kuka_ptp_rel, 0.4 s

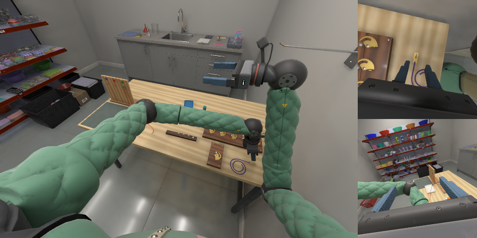R joints 33 15 -10 136 -106 78 -7, 601 -36 538, 30 94 -15, 95 -30 1, 110. L joints 68 4 -94 93 -107 64 -14, 587 -334 89, -10 -36 -93, -97 24 1, 40. Torso joints 772. Camera 145 8 753, 70 11 -71, 16 -99 0

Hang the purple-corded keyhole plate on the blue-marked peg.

R: PTP_REL {A1 -0.04, A2 0.03, A3 0.07, A4 0.00, A5 0.07, A6 -0.01, A7 -0.04}
L: PTP_REL {A1 -0.49, A2 -0.64, A3 -0.37, A4 -0.89, A5 -0.51, A6 -0.49, A7 -0.38}
